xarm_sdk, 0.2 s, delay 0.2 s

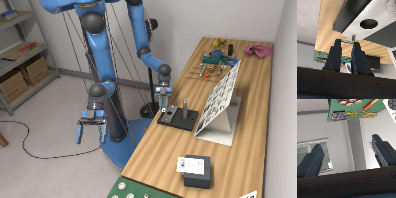R 279 -656 1046, 31 -85 -42, 94 34 0, 94. L 398 -184 856, 17 -65 -74, 97 26 0, 22. Base. Camera 802 -1102 1717, -37 70 -61, 91 40 -10
right.set_servo_cartesian([279.4, -656.1, 1046.0, 179.7, 65.0, 109.7])
right.set_gripper_position(850)
left.set_servo_cartesian([398.1, -184.4, 856.2, 179.7, 42.2, 104.6])
left.set_gripper_position(202)
base.move(0.0, 0.0, 0.0)

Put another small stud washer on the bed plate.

right.set_servo_cartesian([279.2, -655.8, 1038.7, 179.8, 65.0, 109.8])
left.set_servo_cartesian([398.0, -184.2, 849.7, 179.7, 42.2, 104.6])
left.set_gripper_position(0)
base.move(0.1, -0.1, 0.0)
